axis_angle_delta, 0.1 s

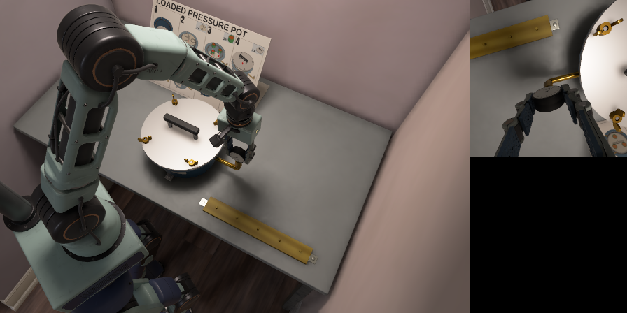R 451 -16 150, 0 0 -100, -40 92 0, 47. Camera 124 -408 1072, 30 37 -88, 78 -62 0

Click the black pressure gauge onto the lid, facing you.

position: 0.0 0.0 0.2; gripper: 6.6
